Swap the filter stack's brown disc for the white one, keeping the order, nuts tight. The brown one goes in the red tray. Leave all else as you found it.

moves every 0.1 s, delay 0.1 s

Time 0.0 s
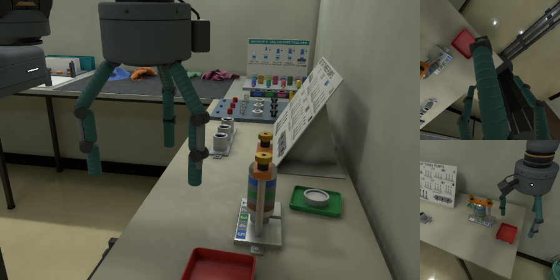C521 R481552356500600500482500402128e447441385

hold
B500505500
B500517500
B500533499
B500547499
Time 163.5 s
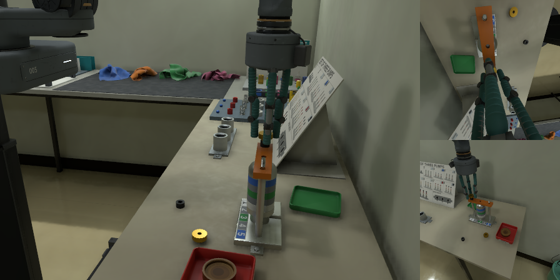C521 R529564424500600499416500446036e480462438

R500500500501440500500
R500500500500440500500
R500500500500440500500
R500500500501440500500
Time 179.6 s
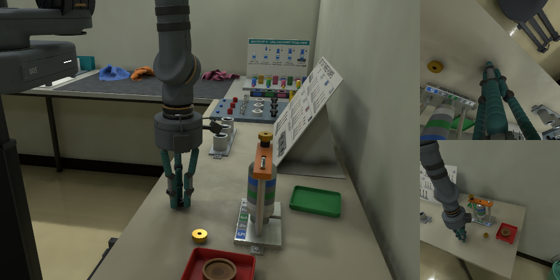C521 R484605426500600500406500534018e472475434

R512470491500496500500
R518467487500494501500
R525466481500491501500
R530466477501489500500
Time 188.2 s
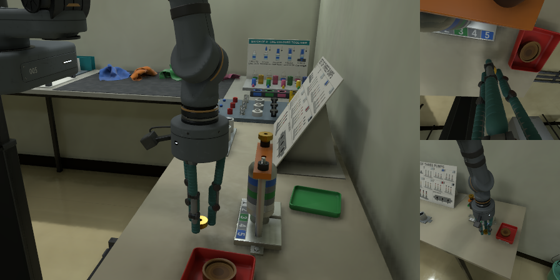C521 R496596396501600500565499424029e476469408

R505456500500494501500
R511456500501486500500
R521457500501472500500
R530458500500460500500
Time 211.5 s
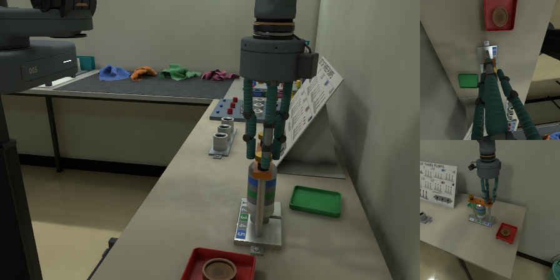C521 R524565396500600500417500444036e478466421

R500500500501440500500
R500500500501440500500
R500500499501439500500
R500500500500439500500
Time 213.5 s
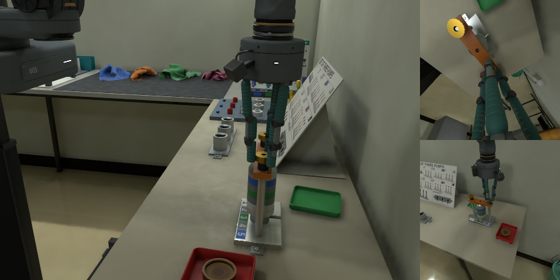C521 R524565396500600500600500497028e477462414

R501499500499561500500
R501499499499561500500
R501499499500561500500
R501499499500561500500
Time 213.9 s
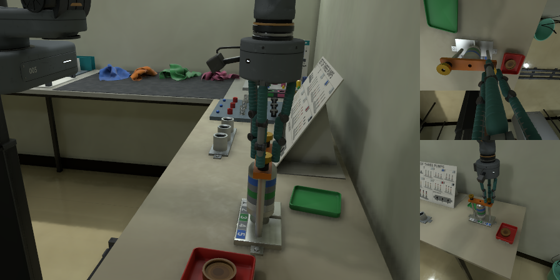C521 R524565396500600500551500414028e478463417

R501499499499561500500
R501499499499561500490
R501499499500561500500
R501499499500562500500
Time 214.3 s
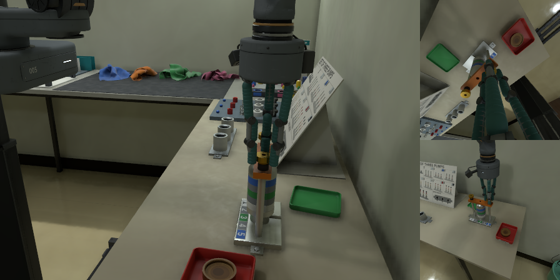C521 R524565396500600500465500406027e478464419

R501499499500562500500
R501500499500561501500
R501500499500561501500
R501500499499558500500e500508507
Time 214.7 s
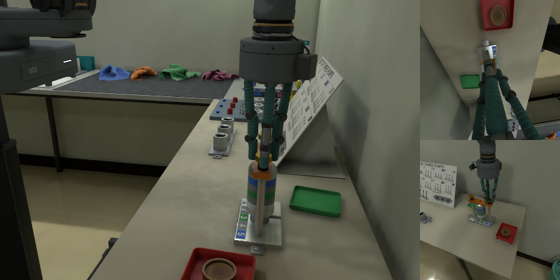C521 R524565396500600500405500470027e478466421

R501500499499544500500
R501500500499529500500
R501500499499521500500
R501500499499519500500
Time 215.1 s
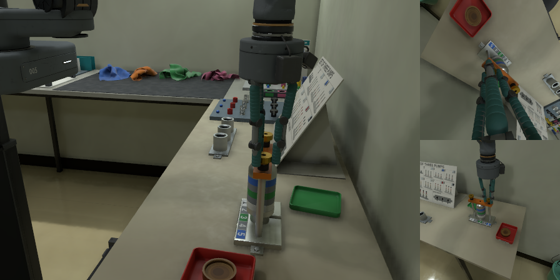C521 R524565396500600500404500527027e477468422

R501500499499519500500
R501500499500519501500
R501500499500519501500
R501500500499519500500
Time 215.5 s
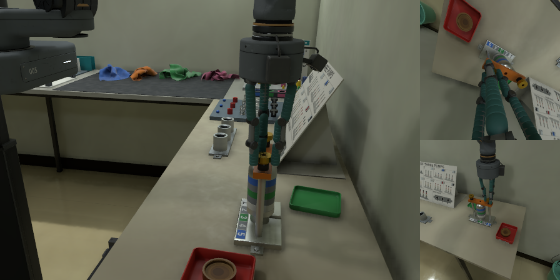C521 R524565396500600501414500551027e477469423

R501500500499515500500
R500500500500498500500
hold
hold
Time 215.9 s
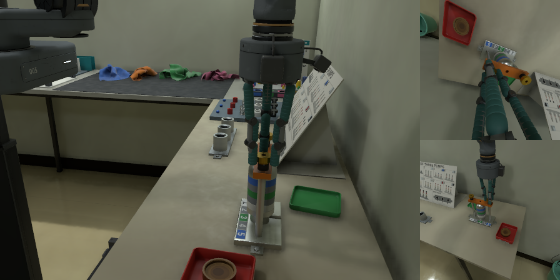C521 R524565396500600500419500559027e477469423

hold
hold
R500500500500499500512
hold
hold
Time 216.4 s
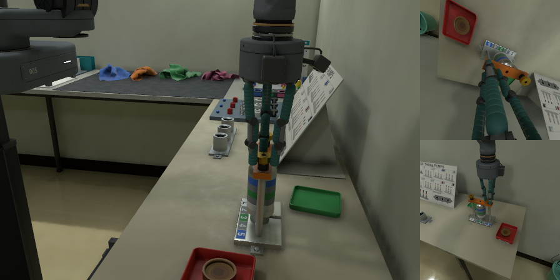C521 R524565396500600500419500558029e477469423

hold
hold
R500496500
R500490500
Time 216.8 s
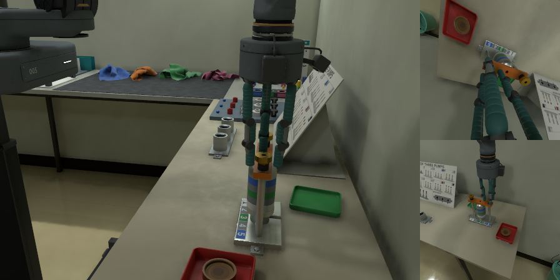C521 R524565396500600500418500558040e477469423

R498481501
R494473502500500500540
R485471505500500500540
R477475509500500501540
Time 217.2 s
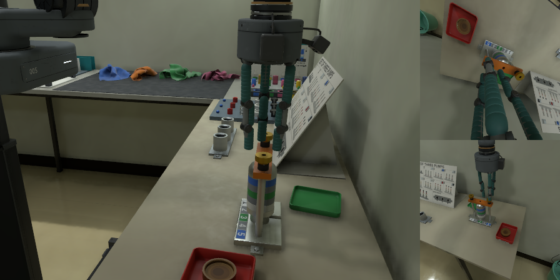C521 R522556397500600500418500558040e475464424

R472484511500500501540
R470493512500500501540
R476498509500500501540
R485499506500500501540
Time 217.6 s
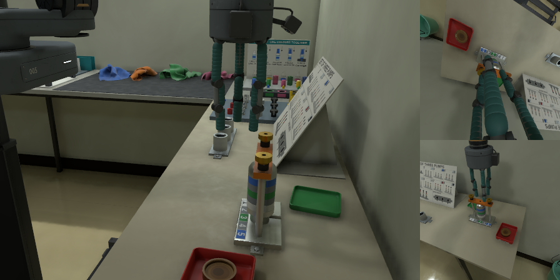C521 R510550401500600500418500558053e466454430

R493500503501500501540
R498501501501500500540
R500501500500500500540
R500500500500500500540
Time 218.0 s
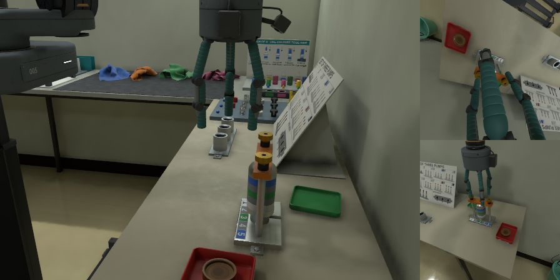C521 R507550402500600500418500558089e464451432

R500499500500500501535
hold
hold
hold
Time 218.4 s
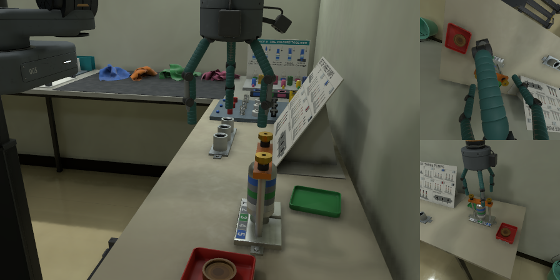C521 R507550402500600500418500558124e464451432

hold
hold
hold
hold
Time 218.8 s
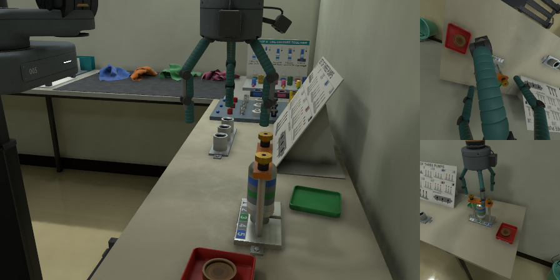C521 R507550402500600500419500558128e464452432

hold
hold
hold
hold
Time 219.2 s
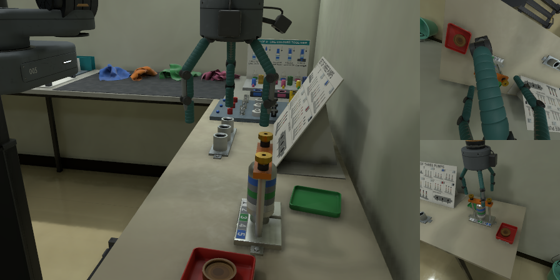C521 R507550402500600500419500558128e464452431

done
